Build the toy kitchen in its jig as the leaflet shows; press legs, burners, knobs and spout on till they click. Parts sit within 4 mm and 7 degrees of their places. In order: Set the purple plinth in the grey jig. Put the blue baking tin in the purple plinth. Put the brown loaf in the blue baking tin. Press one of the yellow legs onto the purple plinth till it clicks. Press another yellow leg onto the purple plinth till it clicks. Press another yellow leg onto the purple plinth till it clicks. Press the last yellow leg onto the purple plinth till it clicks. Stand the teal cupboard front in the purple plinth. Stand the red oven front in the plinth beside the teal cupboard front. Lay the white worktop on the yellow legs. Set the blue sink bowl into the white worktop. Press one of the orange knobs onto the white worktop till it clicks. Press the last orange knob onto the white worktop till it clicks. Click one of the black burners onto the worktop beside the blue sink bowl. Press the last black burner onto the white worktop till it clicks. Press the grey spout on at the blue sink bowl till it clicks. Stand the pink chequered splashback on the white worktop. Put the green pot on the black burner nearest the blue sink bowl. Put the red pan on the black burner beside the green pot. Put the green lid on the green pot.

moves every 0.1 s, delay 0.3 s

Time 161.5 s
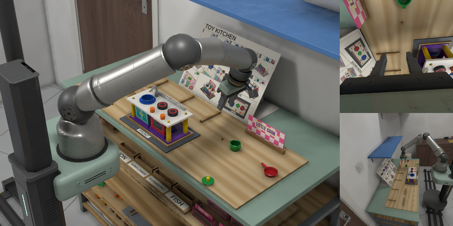C532 R554734628482596523423501436044e508642557

R548506481490500491500e511519518
R536505487492500493500e509517513
R523503491495500496500e506512510
R511502496
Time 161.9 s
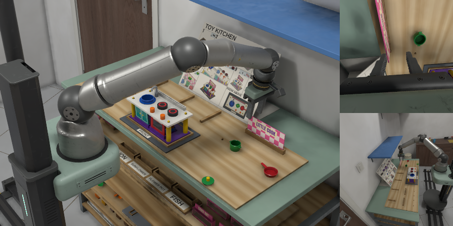C532 R579737619494600506423500436044e513650566

R504501500499500499500
hold
hold
R500510501501500499482
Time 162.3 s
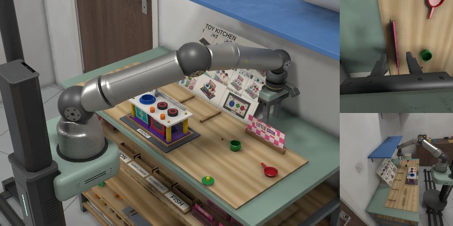C532 R587738615499600500423499436044e515654569

R501520502
R502526501
R502527501
R500526500
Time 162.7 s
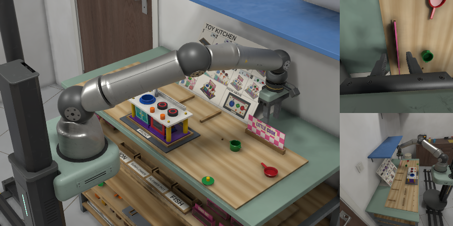C532 R587741616500600500423500436026e515656569

R500521500
R500511501
R500503501
hold
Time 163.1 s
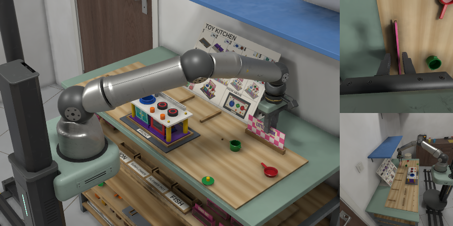C532 R588752616500600500423500436026e517661570

R500500500500500500474
hold
hold
hold
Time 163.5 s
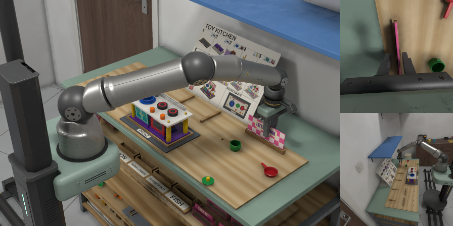C532 R588754616500600500423500436026e518661570

hold
hold
R502490502
R501480502
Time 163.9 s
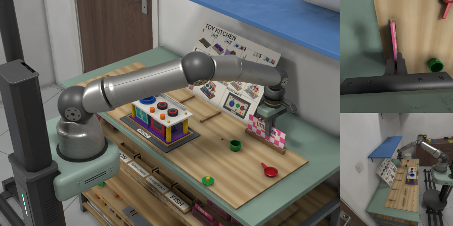C532 R587754616499600500423499436003e518662570

R499470502
R494466503
R477467509e486470492
R460472515500500500500
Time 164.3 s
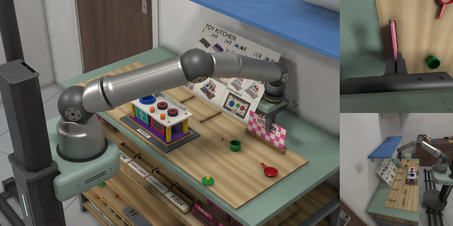C532 R587747616500600500423500436003e516657569

R450477519
R446480521
R444482522
R444482522
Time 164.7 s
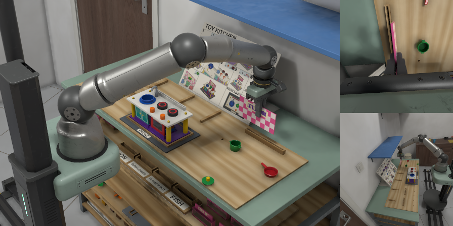C532 R572734622501600501423501436003e508641567

R444482522
R444482522e473473504
R444482522500499500500
R444482522
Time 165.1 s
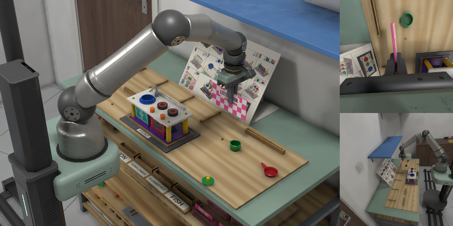C532 R547726631501600501423501436003e495626569

R443482522
R444483522
R446483521
R451488519
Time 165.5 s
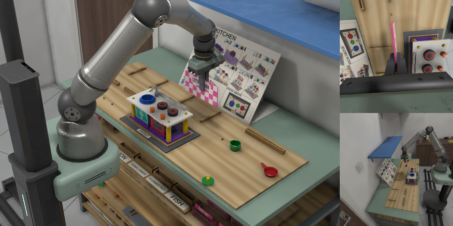C532 R522718641502600500424502435003e482614572

R467506513e494497507
R485524507
R496528503501500501500
R499522501
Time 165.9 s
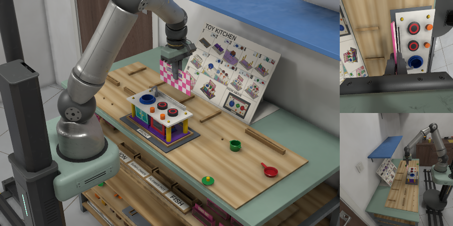C532 R501715648502600500424502435003e472609577

R501512500
hold
hold
hold
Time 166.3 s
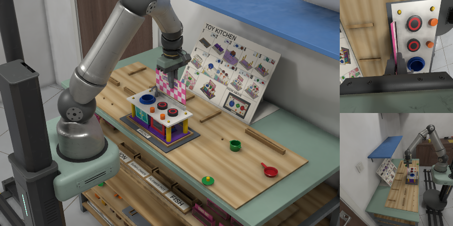C532 R501724649501600501424501435003e478612579

R498506500
R497511500
R498513501
R499512500
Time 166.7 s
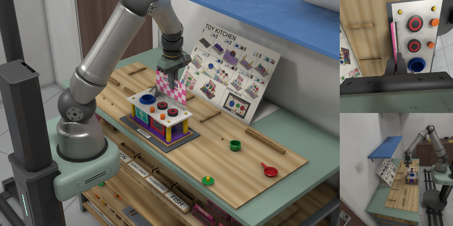C532 R501725649501600501424502435003e478612579

R500507500
hold
hold
hold
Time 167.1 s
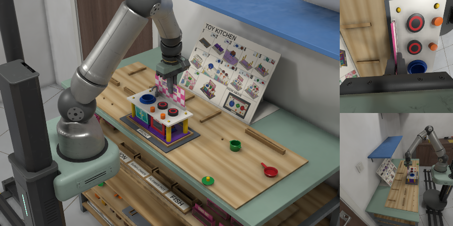C532 R500729649501600501424502435003e480614581

R500500500
hold
hold
hold
R500500500500500500510
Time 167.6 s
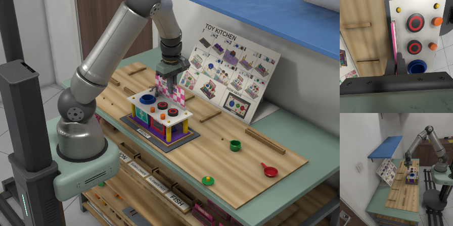C532 R500729649501600501424502435003e480614581

R500500500500500500506
hold
hold
R500500500500500500509
hold
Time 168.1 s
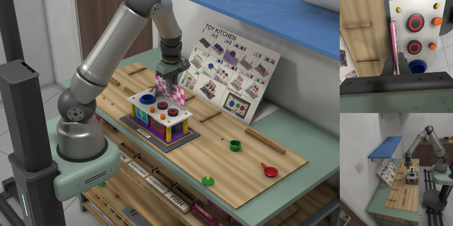C532 R500729649501600501424501435007e480614581

hold
hold
R501497500
R501490500
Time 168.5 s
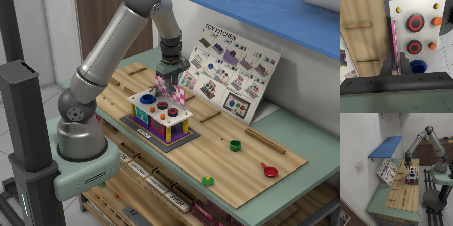C532 R500729649501600501424501435016e480614581

R500479500
R500467500
R503461497500501500540
R512464491500503500540
R524473483500506500528
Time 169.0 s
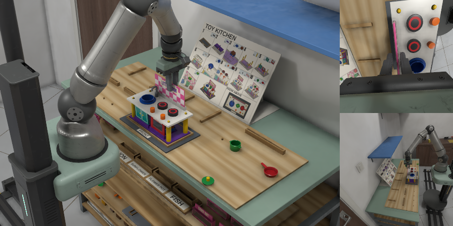C532 R500724649501600501424502435016e477612580

R538487474500510501500
R545501468499512501500
R547513466499512500500e521511487
R546522468500512500500
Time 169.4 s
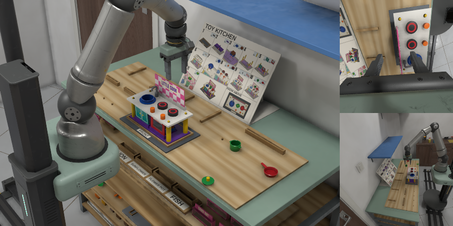C532 R508708644502600501419502441062e469607572

R544530469500512500500
R542535470500511500500
R541536471500510500500
R541536471499511500500
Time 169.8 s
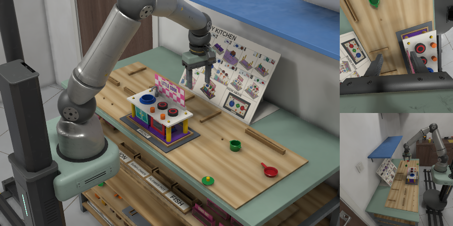C532 R526714631501600501411501455062e477611568

R540537472499511499500
R536539474500509499500
R528543480500507500500e527530494
R518543488500505500500e524528497
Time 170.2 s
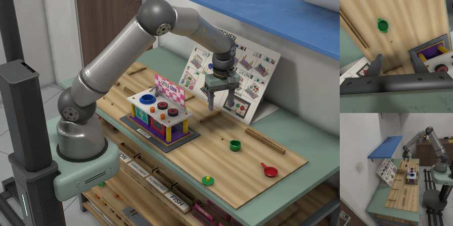C532 R547731616500600500404500473062e494624564

R508534495
R501521499
R500509501
R500502501
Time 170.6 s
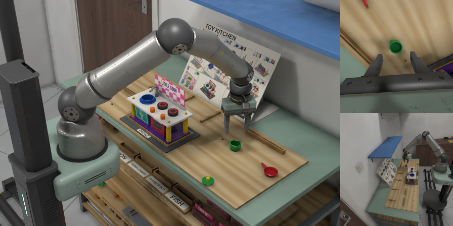C532 R558750608499600500402499483062e504636563

hold
hold
R498510501500501499500
R497519502
R497522502500501500500
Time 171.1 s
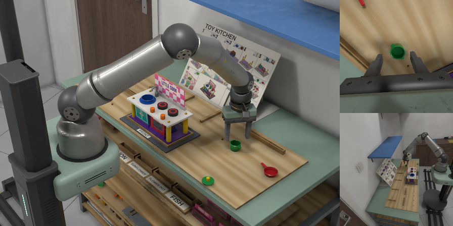C532 R558753609500600500402500482062e505637563

R499520501
R500512500
hold
hold
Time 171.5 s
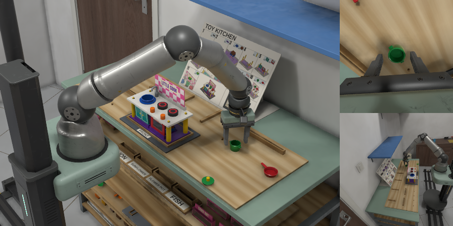C532 R557761609500600500401500484062e508641566

R500500499500500500460
R500501500500500500460
R500500500500500500460
R500500500500500500490
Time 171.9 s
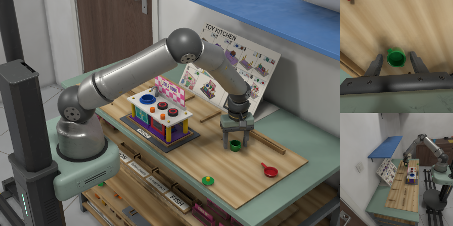C532 R557763609500600500401500484057e508642566

R500500500500500500490
R500500500500500500490
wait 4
R500491500
R500481500
R499472500
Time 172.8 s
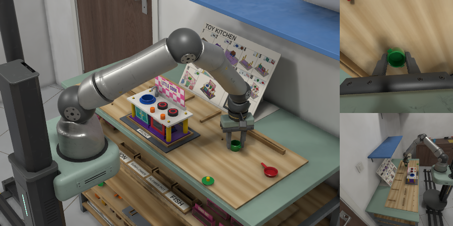C532 R557763609500600500401500484039e508642566

R497465501
R489458505
R479453510e474470496
R469455515
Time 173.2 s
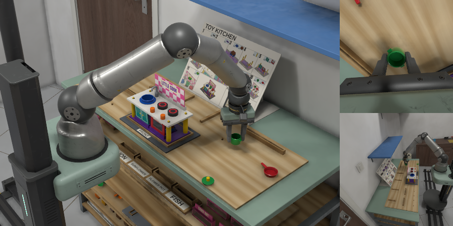C532 R556751609501600500401501484039e503634564

R460461519
R456464522
R455465522500499501500
R454466522
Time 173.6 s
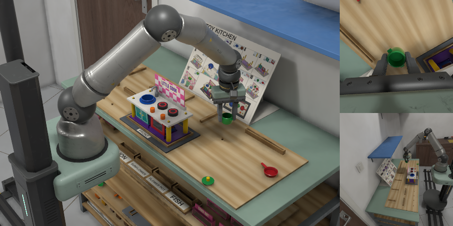C532 R546734614501600500401501484039e494624564

R454467522
R452473523
R450482525
R447492526
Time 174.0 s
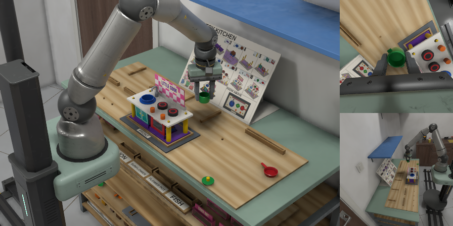C532 R523717625501600500401501483039e472608569

R447501526e479493510
R455514522
R467526516
R482535510501499501500
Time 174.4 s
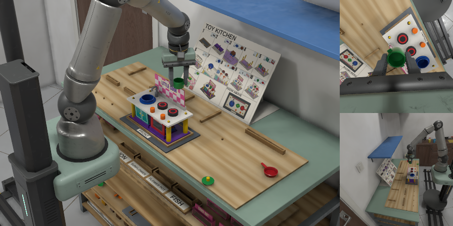C532 R499712636501600500401501483039e458602574

R494540504
R499534501
R500523500
R500511499
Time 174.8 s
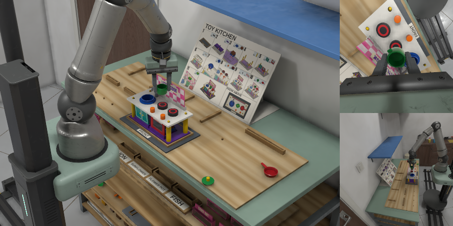C532 R490725641500600500402500482039e463604578

hold
R500500500
hold
R500501500
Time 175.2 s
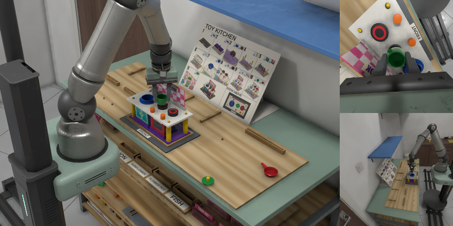C532 R490733641500600500402500482039e471608582

R501505500
R502508501499500500500
R502506502
hold
hold
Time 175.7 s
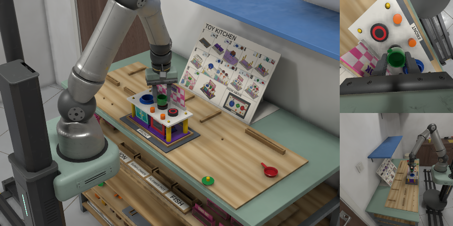C532 R490735641500600500402500482039e472609583

R500501500500500500510
hold
hold
hold
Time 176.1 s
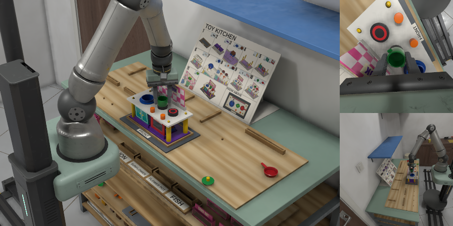C532 R491736641500600500402500482039e473610583

R500498500
R500489500
R500479500
R501468499
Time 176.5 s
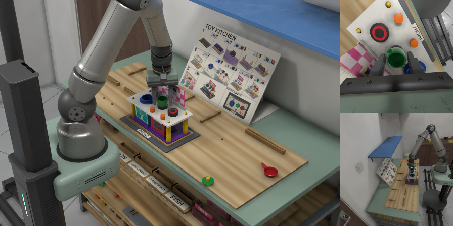C532 R491736641500600500402500482049e473610583

R502460499
R508462494
R517471487500500500521
R532486475500499500500e499499485
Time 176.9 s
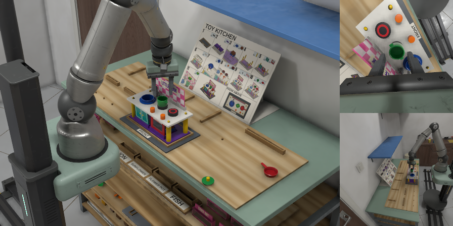C532 R491722641500600500402500482049e463604578

R545500466
R550514463500499500500
R548522464500498500500
R547525464
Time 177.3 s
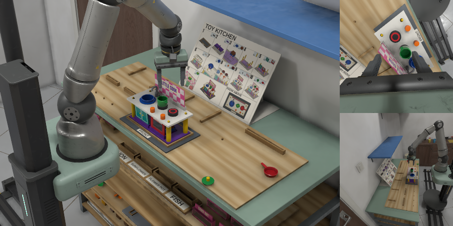C532 R502714633501600500402501481070e459602574

R548525464500499500500
R547525465500498499500
R547526465e533524481
R547526465499499499500e532527480
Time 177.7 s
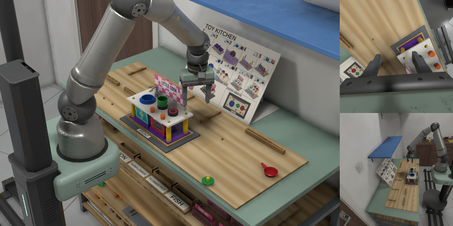C532 R526725615499600500402500479070e476611564

R547525464500498500500e530528482
R547525465e528529483
R548525465500499499500e528532483
R548525465499498499500e527535483
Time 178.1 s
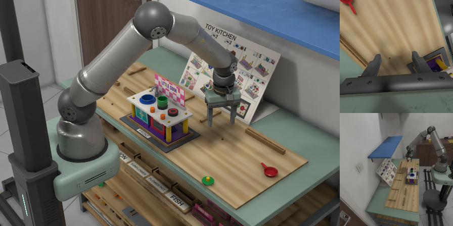C532 R547736599499600500403499476070e490622556

R547525465
R544524467500499499500
R540522471
R531516477500499499500
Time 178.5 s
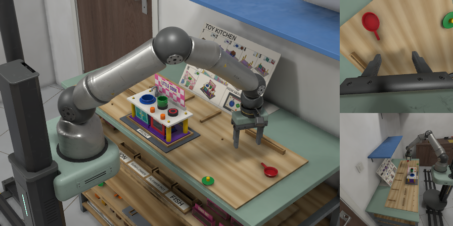C532 R566746585499600500403499474070e500634550

R520510486
R510504494
hold
hold
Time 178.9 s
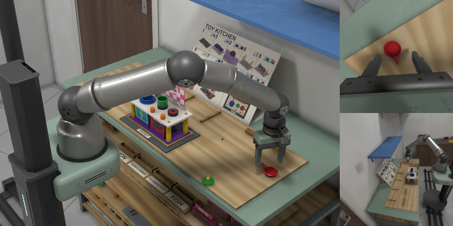C532 R581755573500600500404500473070e509649545

R500500501
hold
hold
R500508502500498500500
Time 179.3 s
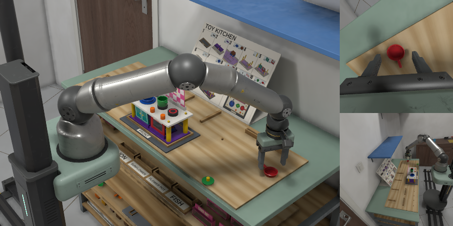C532 R583756573500600500404500473070e510651545

R500517504500497500500
R501521503500497500500
R500519501
R500512500
hold
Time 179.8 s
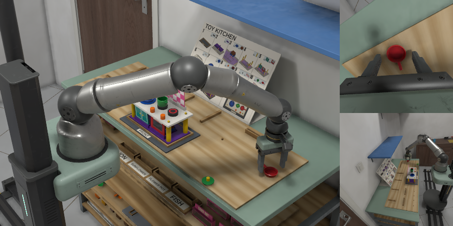C532 R583762574500600500405500469070e512654546

hold
R500499500500500500460
R500500500500500500460
R500500500500500500460
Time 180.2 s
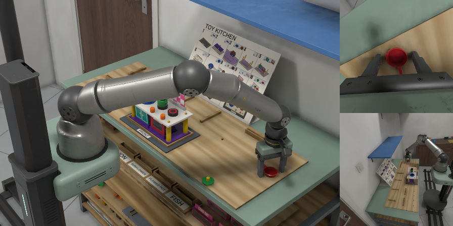C532 R583765574500600500405500469070e512656546

R500500500500500500490
R500500500500500500490
R500500500500500500490
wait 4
R498491501500502500500
R495481504500505500500
R485476510500515500500
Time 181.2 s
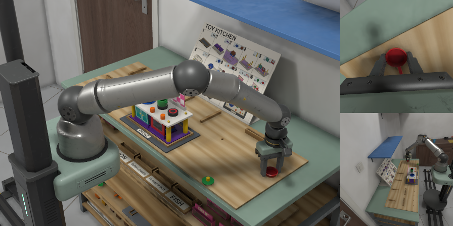C532 R583765574500600500405500469046e512656546

R476475517500525501500
R469475522500531501500
R466478524500535501500e480464517
R464479524500536500500e479466519
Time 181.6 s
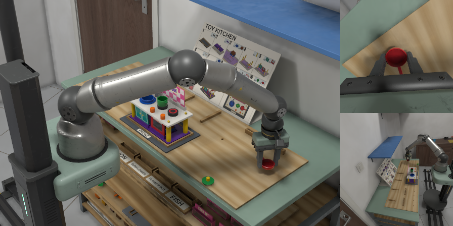C532 R577755578500600500400500491046e508645549

R464479524500536501500
R464479525500537501500
R464480525500537501500
R464479524500537500500
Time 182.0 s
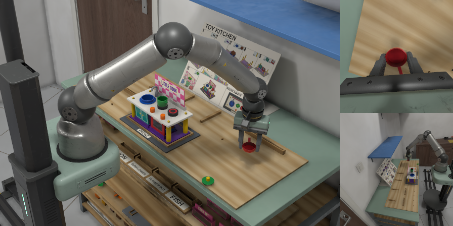C532 R561745589500600500411500545046e498629558

R465479524500537500500
R464479525500536501500
R465479525500536501500
R465479525500537500500
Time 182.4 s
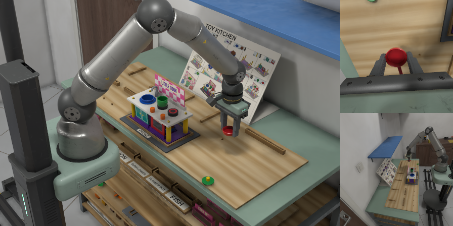C532 R547737598501600500444501583046e488619567

R464479524501537500500
R464479524501536501500
R464479524500536501500
R465480525500537501500
